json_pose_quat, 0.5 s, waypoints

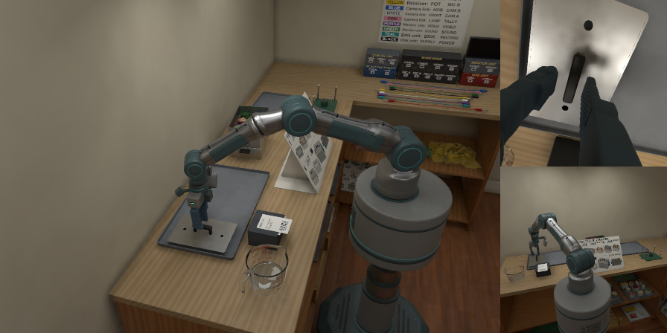R 695 280 75, 0 0 -100, 2 -100 0, 34. Base. Camera 151 1312 1116, 26 -77 -58, -95 -30 -3
{"arm": {"position": [0.695, 0.280, 0.075], "rotation": [0.001, 1.000, 0.008, -0.002], "gripper": 0.034}, "base": [0.000, 0.000, 0.000]}

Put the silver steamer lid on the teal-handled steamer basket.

{"arm": {"position": [0.694, 0.285, 0.041]}}
